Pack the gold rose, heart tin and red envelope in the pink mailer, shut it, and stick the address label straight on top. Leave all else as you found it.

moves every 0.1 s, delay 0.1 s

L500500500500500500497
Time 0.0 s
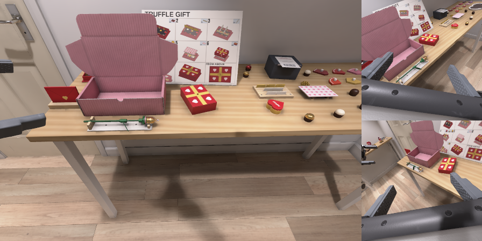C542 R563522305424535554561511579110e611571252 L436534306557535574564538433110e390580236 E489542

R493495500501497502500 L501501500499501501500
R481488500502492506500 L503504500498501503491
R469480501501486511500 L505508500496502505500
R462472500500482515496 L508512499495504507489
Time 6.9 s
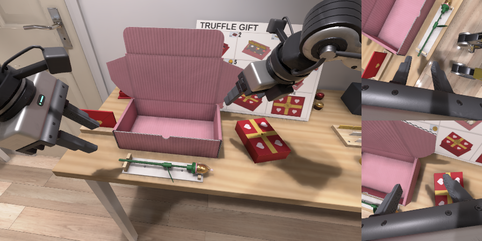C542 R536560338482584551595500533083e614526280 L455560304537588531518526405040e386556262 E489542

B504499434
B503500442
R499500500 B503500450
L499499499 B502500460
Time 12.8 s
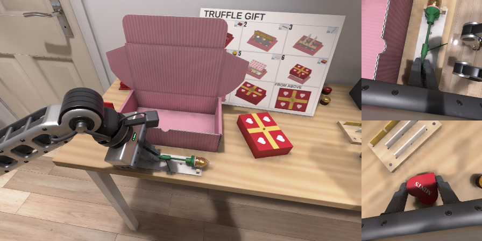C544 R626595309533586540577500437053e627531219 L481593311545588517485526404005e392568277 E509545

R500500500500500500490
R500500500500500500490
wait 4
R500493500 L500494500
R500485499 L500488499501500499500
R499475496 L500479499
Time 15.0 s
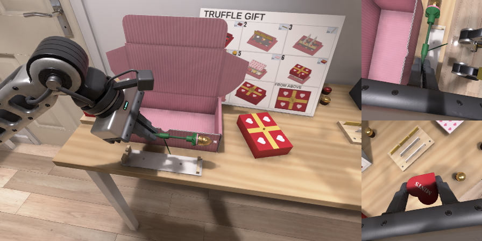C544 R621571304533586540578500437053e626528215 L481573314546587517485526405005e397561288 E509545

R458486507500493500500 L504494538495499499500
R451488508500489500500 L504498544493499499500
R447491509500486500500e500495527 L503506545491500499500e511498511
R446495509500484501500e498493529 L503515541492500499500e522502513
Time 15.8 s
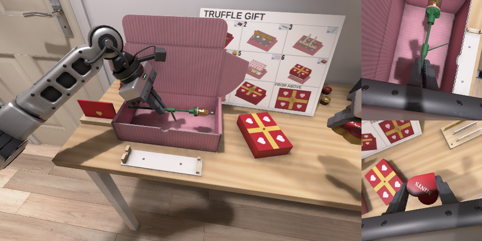C544 R578563311515585550596500471053e624526240 L484584341547588502486510401005e409564295 E509545

R446498508500482500500 L499526500
R447498508500482501500e484496538 L500517500500500500517
R451498507500484501500e484494534 L500509500
R458498506500486500500
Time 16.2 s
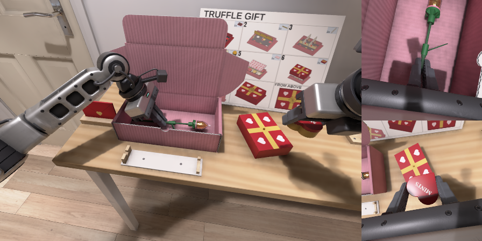C544 R555563314502586552600500497053e618524256 L484595341547588502486510402023e408567292 E509545

R469499504500489500500
R480499503500493500500
R491499501
hold
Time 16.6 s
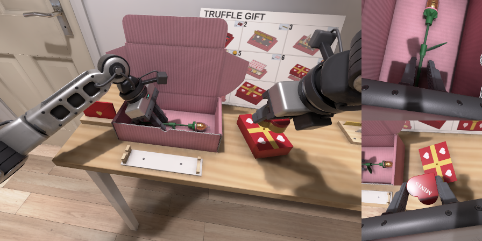C544 R543562316495586551599500511053e613523263 L484595341547588502486510402022e408567292 E509545

R500500500500500501500
hold
R500500500500500500500
L500499500
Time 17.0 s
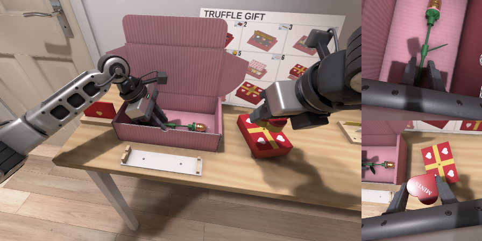C544 R543562316494586551599500511053e614523263 L484595341547588502486510402022e408567292 E509545

L500493500
L500485499
L500473498
L499464495
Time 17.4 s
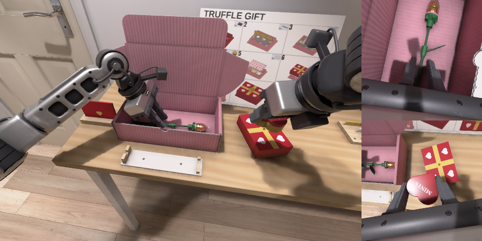C544 R543562316494586551599500511053e614523263 L484588341547588502486510402022e408565294 E509545

L495457491
R499500501 L489455488
R495500504 L474462493499500501500
R489501508500501500500 L459474501498501502500
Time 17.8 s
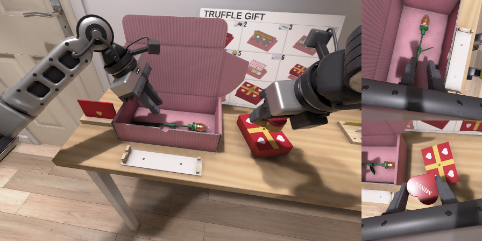C544 R542562317494586551599500511053e613523264 L478571337547588502486510401022e404558296 E509545

R480503514500503500500 L451485509497501502500
R471504520500503500500 L448492512497501502500e476482489
R464505525500504500500 L448495513497501502500e477480489
R460505528500504500500 L447495512497501503500e479478489
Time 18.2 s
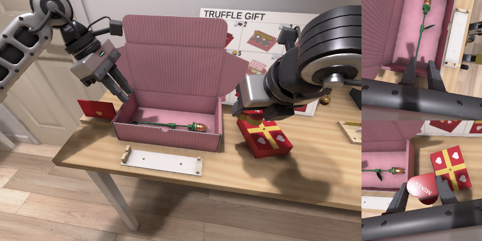C544 R531564325497586551600500506053e602523277 L456566341544590498484505401022e394550291 E509545

R458505529501504500500 L448495512498502503500e483480491
R458505529501505500500 L449496512498501502506e486480493
R458505529500505500500 L455502511498501502500e490487493
R458506529500504500500 L463508509498501502507e495493496
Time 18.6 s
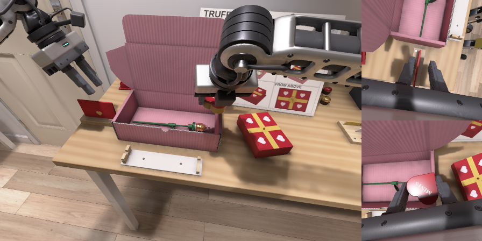C544 R513566337501586551600500499053e582523289 L435565346541591494482502402028e388542288 E509545

R461514529501504500500 L478513505
R467524528501504500500 L492514502
R480535521 L499510501
R493543514
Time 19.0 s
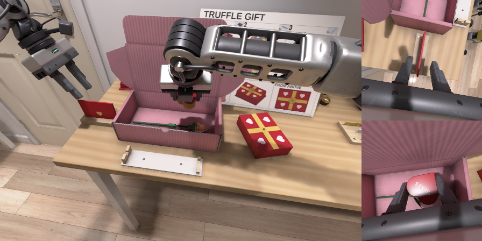C544 R499576348504586551600499494053e564528295 L429570348540591493482500402036e387543286 E509545

R500542509
R501536505
R500527502
R501519501500500500510
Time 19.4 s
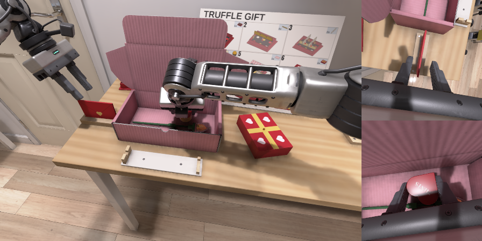C544 R499592351504586552600499494053e563537294 L429570348540591493482500402036e387543286 E509545

R501509500
hold
R500500500
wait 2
L502507500500498500500
